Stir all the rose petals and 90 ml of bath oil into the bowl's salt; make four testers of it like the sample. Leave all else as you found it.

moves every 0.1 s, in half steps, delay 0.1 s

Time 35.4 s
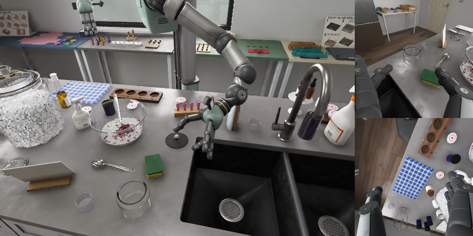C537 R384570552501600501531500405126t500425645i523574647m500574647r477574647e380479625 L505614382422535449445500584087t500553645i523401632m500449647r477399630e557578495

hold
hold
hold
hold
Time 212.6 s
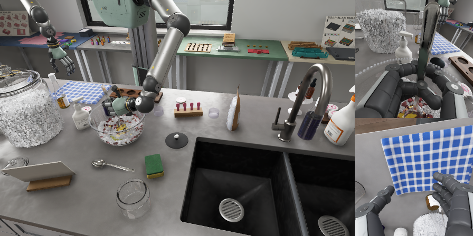C537 R324629549500600500597500474078t500450645i523546647m500546647r477547647e279525599 L416628451416532543545500589000t500529643i523523617m500524583r477525612e499553488

L468494495504484509500
L448486490506482517500
L434480482507480523500
L438480459508478518500
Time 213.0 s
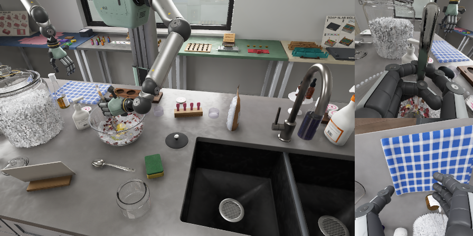C537 R324629550500600500597500474078t500450645i523546647m500546647r477547647e279525599 L406626448408521533534500594000t500529643i523522617m500524583r477525612e499562491

L452480432505476512500
L482488415500476500500
L513500415497476489500
L538504427495478481500
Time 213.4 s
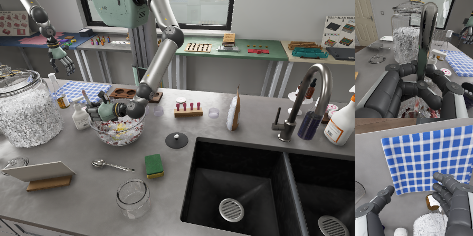C537 R323629549500600500597500474078t500450645i523546647m500546647r477547647e279525599 L401624430403519517517499599000t500529643i523522617m500524583r477525612e492566490

L555506446495484476500
L568506468496486475500
L569508489496484475500
L570510511498484476500e566456513
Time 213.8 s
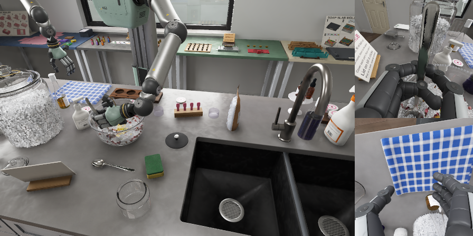C537 R323629549500600500597500474078t500450645i523546647m500546647r477547647e278525599 L413626422406534506506500600000t500529643i523523617m500524583r477525612e496561490

L566510529499484478500
L559508550500482479500
L545508566501482482500
L528504579501482487500
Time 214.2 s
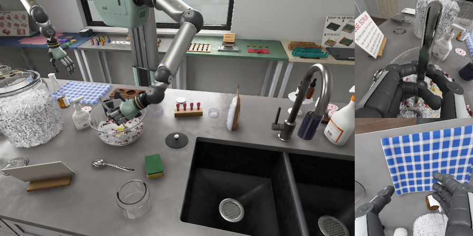C537 R324629549500600500597500474078t500450645i523546647m500546647r477547647e278525599 L427629431414550492490500600000t500529643i523523616m500524583r477525613e518550498

L508500586500480493500
L487496585500480500500
L467494576500480504500
L452494546497478512500
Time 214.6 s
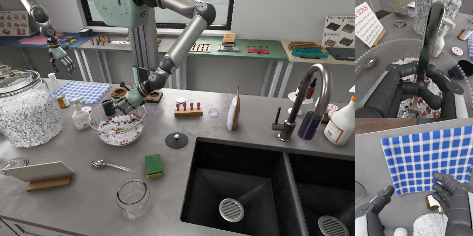C537 R324629550500600500597500474078t500450645i523546647m500546647r477547647e279525599 L425629447417551478475501597000t500529643i523523616m500524583r477524613e529547507

L443496511496478519500e480522486
L450500466495478520500e466532475
L462498434492476521500
L474498425491474520500
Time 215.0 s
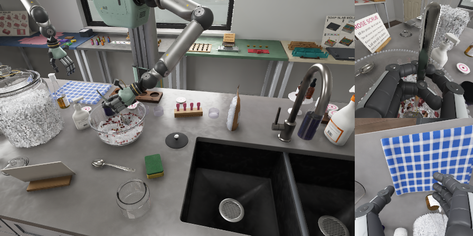C537 R323629549500600500597500474078t500450645i523546647m500546647r477547647e279525599 L415629441415538462459500591000t500529643i523523617m500524583r477525612e523554504

L480490428489474519500
L482490432488476521500
L489490431487476518500
L516494433491474511500
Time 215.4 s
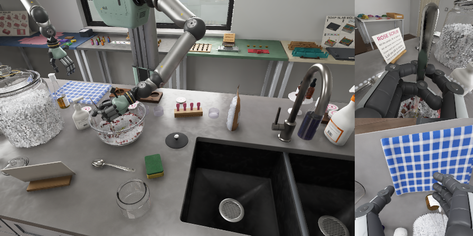C537 R324629550500600500597500474078t500450645i523546647m500546647r477547647e279525599 L412627425420522445443500582000t500529643i523522617m500524583r477526612e515563501

L547498439498474503500e490510497
L573500459503474495500e514486504
L584502484507474488500
L581504512513474486500
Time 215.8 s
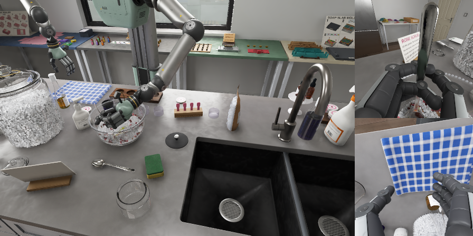C537 R323629549500600500597500474078t500450645i523546647m500546647r477547647e279525599 L426627415433525431428500570000t500529643i523522617m500524583r477525612e519561503

L568506535515476486500
L549508552516478484500
L529510566519480483500
L503508574518482485500
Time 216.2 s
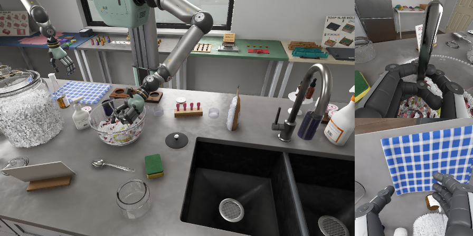C537 R324629549500600500597500474078t500450645i523546647m500546647r477547647e279525599 L437630424449541424417500556000t500529643i523523616m500524583r477524614e527554508

L480506574516482488500
L456504572511484493500e480514486
L436502562506486497500e463530476
L423496541500488500500e447546471
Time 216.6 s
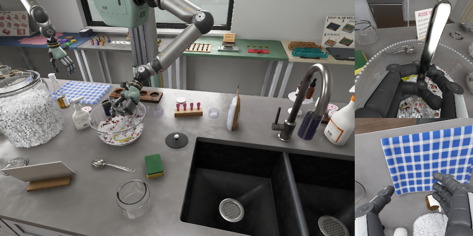C537 R324629549500600500597500474078t500450645i523546647m500546647r477547647e279525599 L429632438461549422411500546000t500529643i523524615m500524583r477523615e524557506

L418492522494488503500e437556470
L435488488487490506500
L464486458482492510500
L505486440481494509500
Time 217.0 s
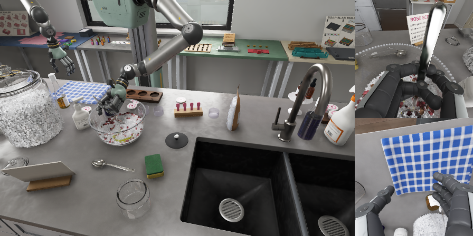C537 R323629549500600500597500474078t500450645i523546647m500546647r477547647e279525599 L416630436465541416408500539000t500529643i523523617m500524583r477524612e513567501

L541490434482496508500
L556492431482498508500e510492503
L559492435483500509500e510492503
L562484441487502506500e519480504
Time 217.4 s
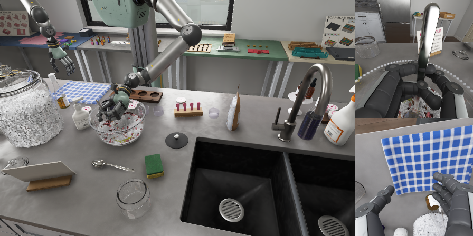C537 R324629550500600500597500474078t500450645i523546647m500546647r477547647e279525599 L426628421464527411407500538000t500529643i523523617m500524583r477525612e514566502

L569478453494504503500
L564484489505508499500
L558496524517508491500
L535504551523510488500
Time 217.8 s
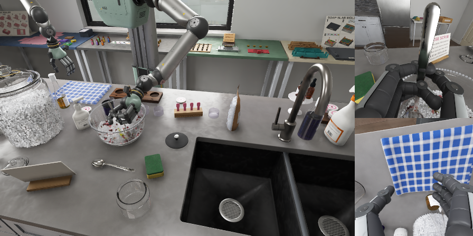C537 R324629549500600500597500474078t500450645i523546647m500546647r477547647e279525599 L440625418460531414409500542000t500529643i523523617m500524583r477525612e524557506

L513510565526512487500
L486512575523514488500
L465510577519514488500
L446506573515514490500
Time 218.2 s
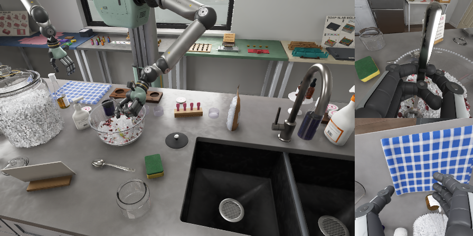C537 R324629549500600500597500474078t500450645i523546647m500546647r477547647e279525599 L438629433456548424414500550000t500529643i523523616m500524583r477525613e530551509

L434502566507514495500
L423498557503514499500e473520479
L417494547498514503500e466526475
L416488529489516510500e461532475
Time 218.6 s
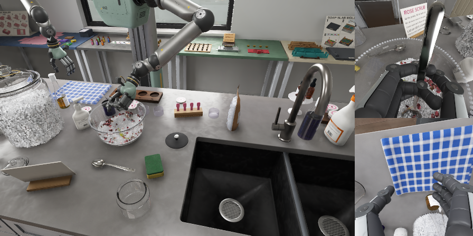C537 R324629549500600500597500474078t500450645i523546647m500546647r477547647e279525599 L424629443450551430419500558000t500529643i523523616m500524583r477524613e527553507

L416486516485518514500
L428484497483518518500
L440484484482518519500
L456486472481520521500
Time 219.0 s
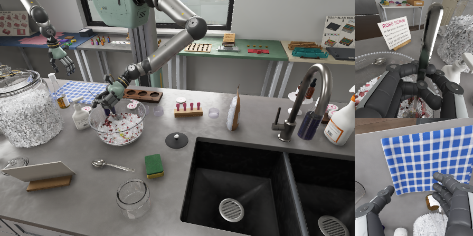C537 R323629549500600500597500474078t500450645i523546647m500546647r477547647e279525599 L405626444435535433428500570000t500529643i523523617m500524583r477525612e517562502

L471490462482520522500
L502500448488520516500
L532510442493522508500
L555514458502522497500
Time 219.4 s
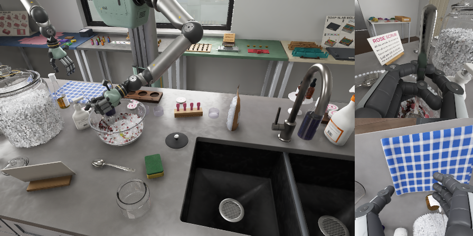C537 R323629550500600500597500474078t500450645i523546647m500546647r477547647e279525599 L403625435423522441439500579000t500529643i523522618m500524583r477526611e515564501

L564514477509522489500
L551508493507518488500e519464499
L532502500505512491500
L515500502503506495500
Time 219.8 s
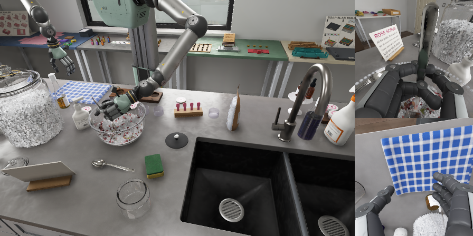C537 R324629550500600500597500474078t500450645i523546647m500546647r477547647e278525599 L415628431417531454452500588000t500529643i523523617m500524583r477525612e520557502

hold
hold
hold
hold
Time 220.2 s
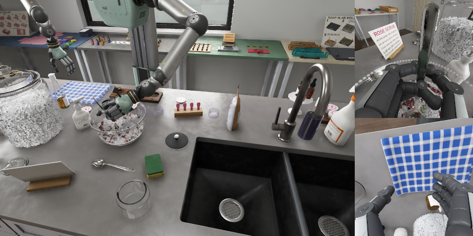C537 R323629549500600500597500474078t500450645i523546647m500546647r477547647e279525599 L416628431416532455453499588000t500529643i523523617m500524583r477525612e520556502

hold
L502496504
hold
L502498504
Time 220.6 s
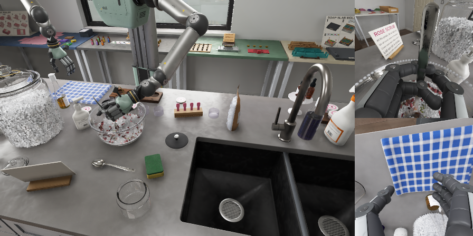C537 R324629549500600500597500474078t500450645i523546647m500546647r477547647e279525599 L416628431416532455453500588000t500529643i523523617m500524583r477525612e520556502

hold
hold
hold
hold
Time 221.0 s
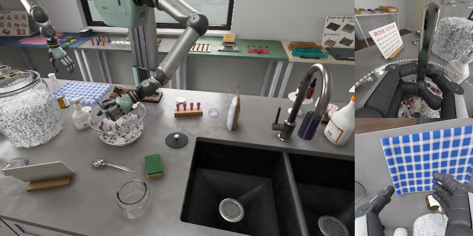C537 R324629549500600500597500474078t500450645i523546647m500546647r477547647e279525599 L416628431416532455453500588000t500529643i523523617m500524583r477525612e520556502

hold
hold
hold
hold
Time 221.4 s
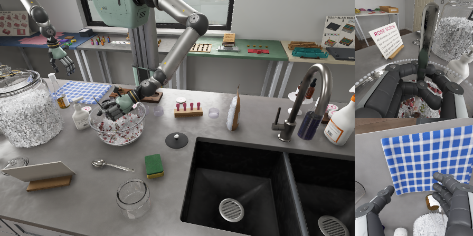C537 R324629549500600500597500474078t500450645i523546647m500546647r477547647e279525599 L416628431416532455453500588000t500529643i523523617m500524583r477525612e520556502

hold
L502496501499502497500
L509498501500506496500
L521502500504508493500
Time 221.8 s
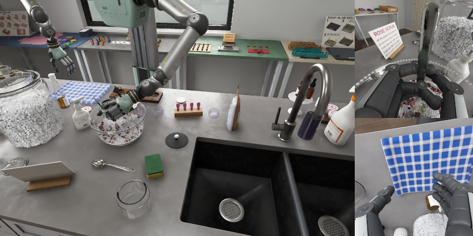C537 R323629549500600500597500474078t500450645i523546647m500546647r477547647e279525599 L417628431416533457454500589000t500529643i523523617m500524583r477525612e520556502

L535506500505514487500
L545506503506520482500
L543508525508522479500
L531508550508522482500
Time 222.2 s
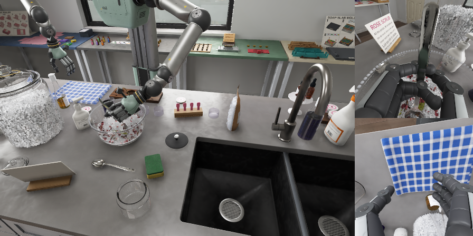C537 R324629549500600500597500474078t500450645i523546647m500546647r477547647e279525599 L425631433416545469466500594000t500529643i523523616m500524583r477525612e524551503

L505504570504522489500
L482498582501522498500
L463490583499522509500
L452488574498520515500
